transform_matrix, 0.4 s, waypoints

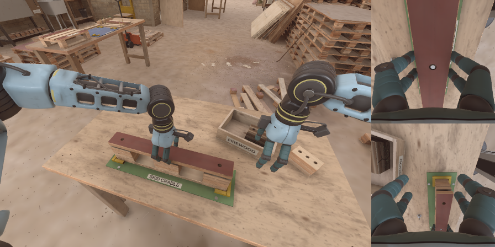R 411 -191 200, 0 0 -100, -99 17 0, 84, tips 19 -50 131, 19 50 131, -19 50 131, -19 -50 131. L 424 112 119, 0 0 -100, -98 18 0, 51, tips 19 33 130, 19 -34 131, -19 -34 131, -19 33 131. Base. Camera 135 10 563, 70 9 -71, 13 -99 0
right matrix: -0.167 -0.986 -0.001 0.411 -0.986 0.167 0.004 -0.191 -0.003 0.002 -1.000 0.200; gripper: 0.084; thumb: 0.019 -0.050 0.131; index: 0.019 0.050 0.131; middle: -0.019 0.050 0.131; ring: -0.019 -0.050 0.131
left matrix: -0.180 -0.984 0.001 0.424 -0.984 0.180 0.004 0.112 -0.005 0.000 -1.000 0.119; gripper: 0.051; thumb: 0.019 0.033 0.130; index: 0.019 -0.034 0.131; middle: -0.019 -0.034 0.131; ring: -0.019 0.033 0.131
base: 0.000 0.000 0.000

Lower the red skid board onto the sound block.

right matrix: -0.167 -0.986 -0.001 0.411 -0.986 0.167 0.002 -0.191 -0.002 0.002 -1.000 0.200; index: 0.019 0.051 0.131; middle: -0.019 0.051 0.131; ring: -0.019 -0.051 0.131
left matrix: -0.180 -0.984 0.006 0.423 -0.984 0.180 0.006 0.112 -0.007 -0.005 -1.000 0.112; gripper: 0.037; thumb: 0.019 0.011 0.125; index: 0.019 0.002 0.118; middle: -0.019 0.003 0.118; ring: -0.019 -0.002 0.118
